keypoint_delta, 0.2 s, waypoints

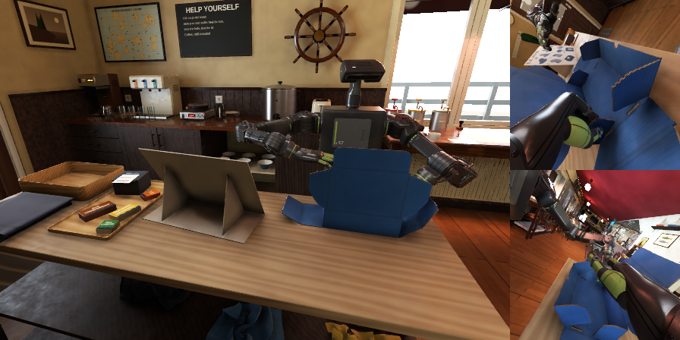R 257 383 933, 46 88 -8, 82 -46 -33, 36, tips 67 95 79, 26 143 98, 4 148 108, -18 134 108, -36 104 100. L 468 472 766, -13 95 -29, 94 3 -33, 0, tips 15 -39 123, 20 -52 126, 3 -50 125, -12 -48 121, -27 -49 109. Base. Camera 518, 0 36 93, 100 1 0

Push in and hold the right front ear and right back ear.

R500500500504498498495503501t490508495i501501499m500505495r500511491l497517487 L500505498502500501502500501t500485494i499514494m501504498r501504498l500500500 B500500500
